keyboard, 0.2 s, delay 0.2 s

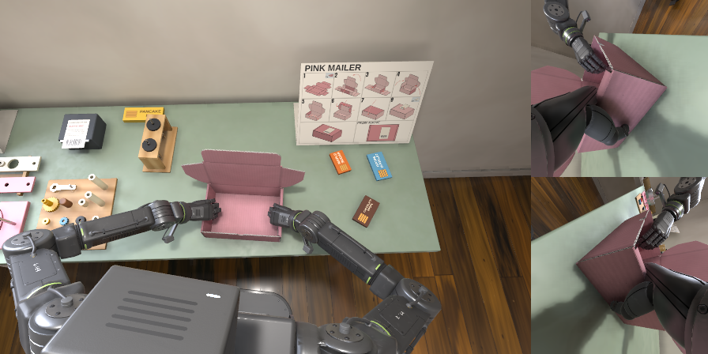R 49 1020 289, 5 90 43, -99 0 12, 5, tips 11 31 103, 17 48 104, 3 50 104, -11 50 101, -23 50 92. L -190 1013 304, 3 91 42, -100 2 2, 14, tips 13 -29 102, 18 -54 104, 4 -57 104, -10 -55 102, -23 -56 92. Base. Camera 1042, 0 92 39, 100 0 0

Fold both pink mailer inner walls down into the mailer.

R> x5 L> f5 s1 x14 thumb 1 -3 -2 index 0 -2 1 middle 0 1 0 little 0 2 0
